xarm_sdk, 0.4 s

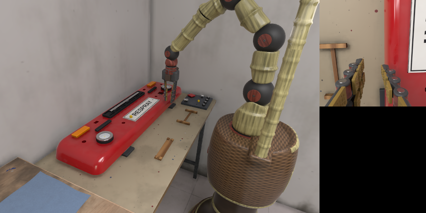R 505 -125 931, 0 -1 -100, 100 1 0, 30. Base. Camera 69 958 1471, 37 -81 -46, -90 -43 3
arm.set_servo_cartesian([505.5, -125.5, 931.2, -179.8, 0.3, 90.7])
arm.set_gripper_position(194)
base.move(0.0, 0.0, 0.0)

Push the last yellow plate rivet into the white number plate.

arm.set_servo_cartesian([468.1, -218.2, 916.2, -179.8, 0.3, 90.7])
base.move(0.1, 0.0, 0.0)
